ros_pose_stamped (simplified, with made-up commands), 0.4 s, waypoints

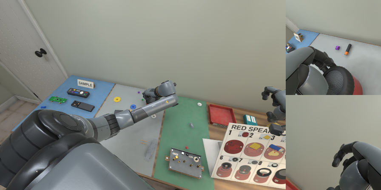R 591 -180 1164, 49 0 -87, 82 34 46, 26, tips 17 17 108, 27 75 109, 6 44 74, -13 40 67. L 576 296 886, 1 0 -100, -9 -100 0, 72, tips 17 -2 123, 28 -91 125, 6 -91 125, -13 -40 66. Base. Camera 115 46 1516, 55 38 -74, 57 -82 0
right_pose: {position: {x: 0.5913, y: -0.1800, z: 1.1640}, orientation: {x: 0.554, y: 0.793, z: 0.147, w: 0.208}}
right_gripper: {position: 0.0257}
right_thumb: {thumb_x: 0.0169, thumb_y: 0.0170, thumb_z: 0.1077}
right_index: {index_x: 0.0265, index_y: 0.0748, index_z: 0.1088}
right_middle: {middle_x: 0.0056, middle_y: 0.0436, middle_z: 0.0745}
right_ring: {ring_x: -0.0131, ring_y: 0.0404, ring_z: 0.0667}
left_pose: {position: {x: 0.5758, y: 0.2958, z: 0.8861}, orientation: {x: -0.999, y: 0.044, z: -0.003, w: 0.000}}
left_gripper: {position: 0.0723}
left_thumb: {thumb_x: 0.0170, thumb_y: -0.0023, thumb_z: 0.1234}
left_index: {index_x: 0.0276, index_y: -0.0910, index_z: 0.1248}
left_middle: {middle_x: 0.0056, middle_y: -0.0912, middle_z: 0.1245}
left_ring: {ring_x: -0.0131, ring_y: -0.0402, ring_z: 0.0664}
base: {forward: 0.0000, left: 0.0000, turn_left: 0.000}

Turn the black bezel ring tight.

right_pose: {position: {x: 0.5913, y: -0.1802, z: 1.1640}, orientation: {x: 0.554, y: 0.793, z: 0.147, w: 0.208}}
right_gripper: {position: 0.0264}
right_thumb: {thumb_x: 0.0169, thumb_y: 0.0169, thumb_z: 0.1077}
right_index: {index_x: 0.0262, index_y: 0.0749, index_z: 0.1087}
right_middle: {middle_x: 0.0056, middle_y: 0.0436, middle_z: 0.0746}
right_ring: {ring_x: -0.0133, ring_y: 0.0404, ring_z: 0.0660}
left_pose: {position: {x: 0.5747, y: 0.2942, z: 0.8812}, orientation: {x: -0.985, y: 0.173, z: -0.004, w: 0.001}}
left_gripper: {position: 0.0538}
left_thumb: {thumb_x: 0.0210, thumb_y: -0.0553, thumb_z: 0.1104}
left_index: {index_x: 0.0256, index_y: -0.0626, index_z: 0.1227}
left_middle: {middle_x: 0.0056, middle_y: -0.0641, middle_z: 0.1192}
left_ring: {ring_x: -0.0132, ring_y: -0.0402, ring_z: 0.0612}
